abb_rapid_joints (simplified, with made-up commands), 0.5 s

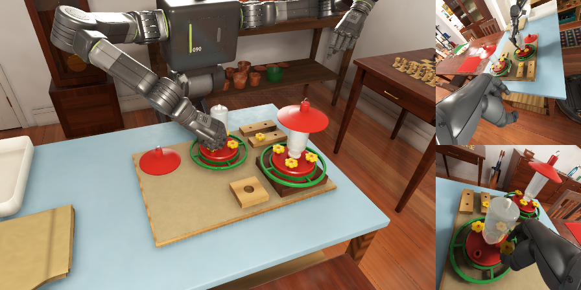R joints 119 47 -130 94 -40 37 146, 507 -165 878, -19 15 -97, 58 82 1, 17, tips 15 25 124, 15 69 125, 6 45 63, -10 43 56, -22 42 51. L joints 109 75 -80 97 124 -85 -27, 418 326 1052, -15 -9 -98, -51 86 0, 26, tips 15 -18 124, 15 -76 126, 6 -44 74, -10 -40 66, -21 -39 59. Torso joints 224. Base. Camera 1129 -451 1405, -71 35 -61, 43 90 1
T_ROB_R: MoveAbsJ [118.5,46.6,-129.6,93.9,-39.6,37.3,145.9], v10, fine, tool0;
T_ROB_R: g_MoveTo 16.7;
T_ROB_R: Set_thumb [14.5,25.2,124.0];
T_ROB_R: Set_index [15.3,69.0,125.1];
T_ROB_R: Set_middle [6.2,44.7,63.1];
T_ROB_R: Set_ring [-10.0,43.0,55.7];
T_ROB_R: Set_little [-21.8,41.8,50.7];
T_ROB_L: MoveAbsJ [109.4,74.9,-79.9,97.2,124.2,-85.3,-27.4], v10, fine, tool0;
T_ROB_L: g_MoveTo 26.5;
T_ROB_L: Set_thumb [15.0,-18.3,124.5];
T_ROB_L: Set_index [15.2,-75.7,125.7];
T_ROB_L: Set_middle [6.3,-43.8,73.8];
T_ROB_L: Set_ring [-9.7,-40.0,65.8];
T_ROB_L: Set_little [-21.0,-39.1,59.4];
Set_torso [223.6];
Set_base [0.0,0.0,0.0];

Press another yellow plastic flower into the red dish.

T_ROB_R: MoveAbsJ [116.1,46.3,-129.4,93.2,-39.7,36.0,144.5], v40, fine, tool0;
T_ROB_R: g_MoveTo 0.6;
T_ROB_R: Set_thumb [16.2,41.9,119.5];
T_ROB_R: Set_index [17.4,52.7,120.5];
T_ROB_R: Set_middle [6.2,43.9,63.7];
T_ROB_R: Set_ring [-10.4,42.6,56.1];
T_ROB_R: Set_little [-21.3,41.4,50.8];
T_ROB_L: MoveAbsJ [109.4,74.8,-79.9,97.1,124.1,-85.3,-27.4], v10, fine, tool0;
T_ROB_L: g_MoveTo 26.9;
T_ROB_L: Set_thumb [15.1,-18.3,124.5];
T_ROB_L: Set_index [15.3,-75.4,125.6];
T_ROB_L: Set_middle [6.3,-43.8,74.0];
T_ROB_L: Set_ring [-9.8,-40.1,65.8];
T_ROB_L: Set_little [-20.8,-39.0,59.5];
